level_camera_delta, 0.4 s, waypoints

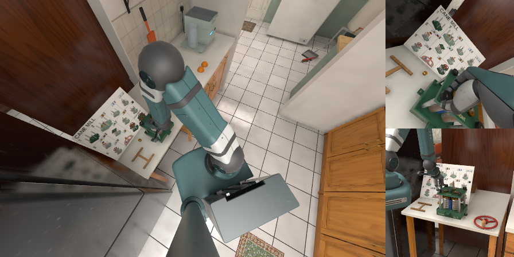R -244 744 354, 2 100 7, -87 -2 50, 11, tips 14 28 125, 16 64 125, 7 45 69. Base. Camera 929, 0 90 44, 100 0 0

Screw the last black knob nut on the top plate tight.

R500499500500500500507t499496500i502505500m500500499 B500500500
